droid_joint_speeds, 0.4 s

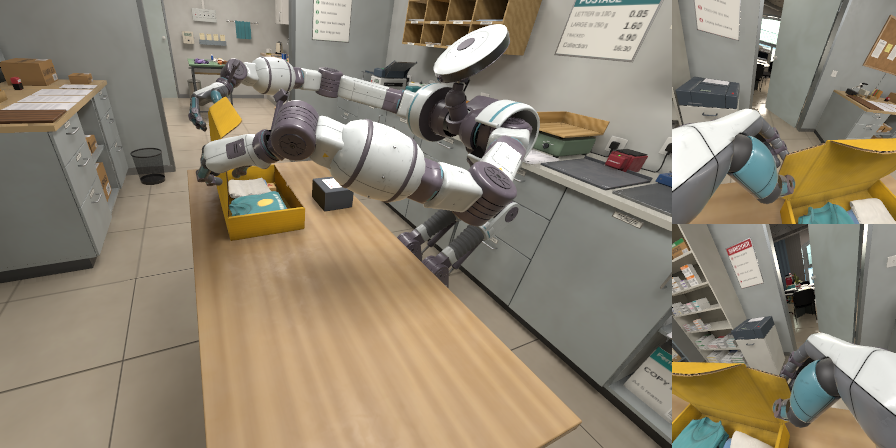R joints -43 138 82 59 129 -46 20, 1015 -243 226, 0 71 -71, 100 0 1, 24, tips 21 36 153, 30 81 154, 6 79 154. L joints 119 39 -61 61 97 -58 31, 1015 217 225, 0 -71 -71, -100 0 0, 24, tips 21 -36 153, 30 -81 154, 6 -79 155. Torso joints 295. Base. Camera 1072 952 525, -37 -77 -52, -92 39 7

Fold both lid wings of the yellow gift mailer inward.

[-0.01, 0.00, -0.02, 0.04, -0.01, 0.05, 0.03, 0.95, 0.003, 0.029, -0.007, 0.000, -0.020, -0.005, 0.000, -0.014, -0.004, -0.03, -0.01, 0.00, 0.03, -0.03, 0.03, 0.03, 0.92, 0.002, -0.021, -0.006, 0.000, 0.016, -0.004, 0.000, 0.011, -0.004, 0.000, 0.000, 0.000, 0.000]
